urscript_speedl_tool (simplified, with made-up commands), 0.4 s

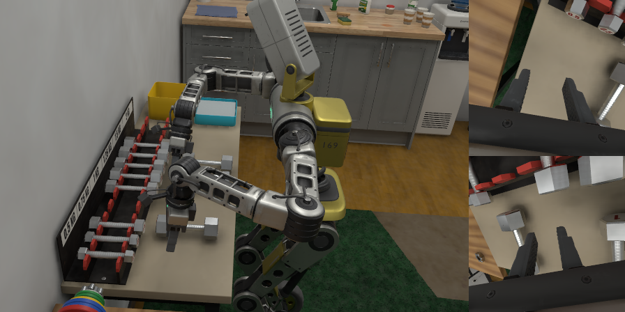R -146 829 1244, -13 87 -47, 3 48 88, 28. L -118 810 919, -17 99 -2, -13 0 99, 46. Base. Camera 942, 3 52 86, 100 -5 0

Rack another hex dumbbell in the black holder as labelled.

right: speedl(in_tool([-0.156, -0.112, 0.066, 0.55, 0.05, 0.06]), a=5)
right: rq_move(191)
left: speedl(in_tool([-0.112, -0.026, -0.020, 0.03, -0.06, -0.12]), a=5)
left: rq_move(149)
set_base([0.000, 0.000, 0.000])
